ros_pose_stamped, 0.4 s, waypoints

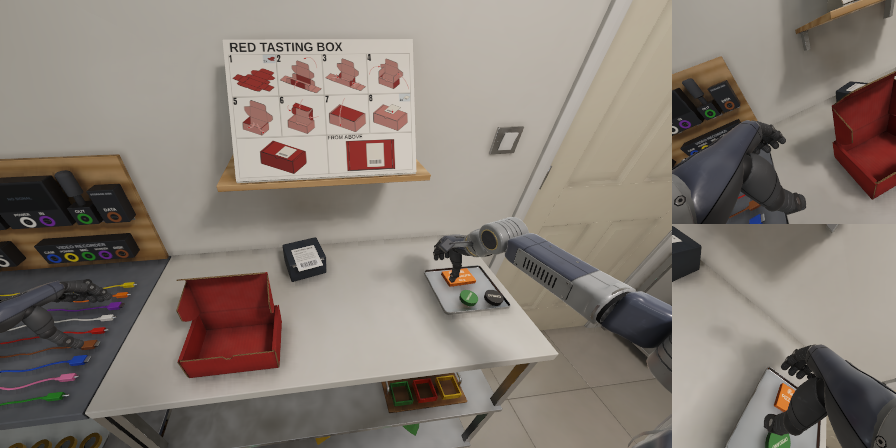R 630 -387 929, 3 0 -100, 100 3 3, 69, tips 15 5 125, 21 89 125, 4 88 126, -12 89 122, -28 91 109. L 497 432 1017, 17 -36 -92, -98 6 -20, 80, tips 15 0 125, 21 -94 125, 4 -94 125, -13 -94 122, -27 -94 107. Base. Head -7 36. Camera 120 -11 1476, 81 -10 -58, -12 -99 0
right_pose: {position: {x: 0.6304, y: -0.3871, z: 0.9295}, orientation: {x: 0.696, y: 0.718, z: 0.010, w: 0.010}}
right_gripper: {position: 0.0689}
right_thumb: {thumb_x: 0.0151, thumb_y: 0.0048, thumb_z: 0.1245}
right_index: {index_x: 0.0213, index_y: 0.0889, index_z: 0.1255}
right_middle: {middle_x: 0.0036, middle_y: 0.0884, middle_z: 0.1256}
right_ring: {ring_x: -0.0124, ring_y: 0.0891, ring_z: 0.1218}
right_little: {little_x: -0.0275, little_y: 0.0912, little_z: 0.1085}
left_pose: {position: {x: 0.4969, y: 0.4322, z: 1.0173}, orientation: {x: 0.656, y: -0.727, z: 0.193, w: 0.059}}
left_gripper: {position: 0.0796}
left_thumb: {thumb_x: 0.0153, thumb_y: 0.0003, thumb_z: 0.1245}
left_index: {index_x: 0.0210, index_y: -0.0943, index_z: 0.1254}
left_middle: {middle_x: 0.0040, middle_y: -0.0943, middle_z: 0.1254}
left_ring: {ring_x: -0.0128, ring_y: -0.0944, ring_z: 0.1219}
left_little: {little_x: -0.0272, little_y: -0.0940, little_z: 0.1074}
base: {forward: 0.0000, left: 0.0000, turn_left: 0.000}
head: {pan: -0.120, tilt: 0.621}

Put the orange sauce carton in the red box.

right_pose: {position: {x: 0.6562, y: -0.4670, z: 0.8955}, orientation: {x: 0.697, y: 0.717, z: 0.012, w: 0.011}}
right_thumb: {thumb_x: 0.0152, thumb_y: 0.0049, thumb_z: 0.1246}
right_index: {index_x: 0.0213, index_y: 0.0891, index_z: 0.1255}
right_middle: {middle_x: 0.0036, middle_y: 0.0883, middle_z: 0.1256}
right_ring: {ring_x: -0.0126, ring_y: 0.0886, ring_z: 0.1217}
right_little: {little_x: -0.0275, little_y: 0.0912, little_z: 0.1087}
left_pose: {position: {x: 0.4971, y: 0.4322, z: 1.0173}, orientation: {x: 0.656, y: -0.727, z: 0.194, w: 0.059}}
left_gripper: {position: 0.0795}
left_thumb: {thumb_x: 0.0152, thumb_y: 0.0003, thumb_z: 0.1245}
left_index: {index_x: 0.0209, index_y: -0.0945, index_z: 0.1253}
left_middle: {middle_x: 0.0040, middle_y: -0.0944, middle_z: 0.1254}
left_ring: {ring_x: -0.0127, ring_y: -0.0945, ring_z: 0.1218}
left_little: {little_x: -0.0275, little_y: -0.0955, little_z: 0.1072}
base: {forward: -0.0001, left: 0.0002, turn_left: 0.000}
